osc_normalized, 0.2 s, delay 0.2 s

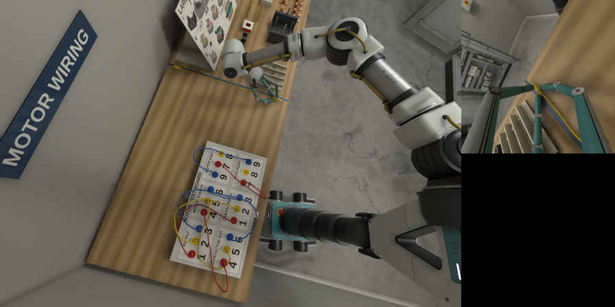R 303 -568 15, -75 15 -64, 63 -13 -77, 19, tips 0 -16 199, 14 7 199, -14 8 199. Base. Camera 565 -60 847, -10 -25 -96, -99 -7 12

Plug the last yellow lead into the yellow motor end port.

[0.000, 0.000, 0.000, 0.000, 0.000, 0.000, 0.77, 0.000, 0.000, 0.000, 0.003, 0.007, 0.007, 0.006, 0.001, 0.002, 0.000, 0.000, 0.000]
